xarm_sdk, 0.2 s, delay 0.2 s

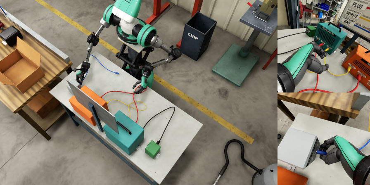R 650 -91 58, 46 37 -81, -1 -91 -42, 8, tips 15 35 124, 28 57 125, 9 60 124, -9 40 61, -21 40 55. L 446 401 195, 71 -42 -57, -51 -86 -1, 28, tips 15 -26 124, 24 -69 125, 6 -68 125, -10 -40 66, -22 -39 59. Base. Camera 1188 1077 1936, -37 -32 -87, -63 77 -1
right.set_servo_cartesian([650.2, -90.8, 57.7, -152.3, -24.5, -13.2])
right.set_gripper_position(73)
right.move_thumb(15.3, 35.1, 123.6)
right.move_index(28.4, 56.9, 124.6)
right.move_middle(9.5, 59.7, 124.5)
right.move_ring(-9.4, 40.4, 60.7)
right.move_little(-21.1, 39.6, 55.2)
left.set_servo_cartesian([446.4, 400.8, 194.7, -179.3, -55.3, -31.1])
left.set_gripper_position(246)
left.move_thumb(14.7, -25.7, 124.1)
left.move_index(23.8, -68.6, 125.4)
left.move_middle(6.3, -68.3, 125.5)
left.move_ring(-9.8, -40.2, 65.7)
left.move_little(-21.7, -39.3, 59.5)
base.move(0.0, 0.0, 0.0)

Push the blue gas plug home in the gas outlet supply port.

right.set_servo_cartesian([651.1, -89.5, 59.3, -152.2, -24.6, -13.8])
right.set_gripper_position(0)
right.move_thumb(20.9, 69.0, 106.6)
right.move_index(20.3, 39.9, 117.9)
right.move_middle(5.5, 43.8, 116.5)
right.move_ring(-10.1, 41.4, 57.0)
right.move_little(-21.2, 40.8, 52.7)
left.set_servo_cartesian([446.5, 401.1, 194.6, -179.4, -55.3, -31.1])
left.set_gripper_position(247)
left.move_thumb(14.2, -25.6, 124.4)
left.move_index(23.0, -68.7, 125.4)
left.move_middle(5.8, -68.4, 125.5)
left.move_ring(-9.8, -40.2, 65.3)
left.move_little(-21.5, -39.3, 59.5)
base.move(0.1, 0.1, 0.0)
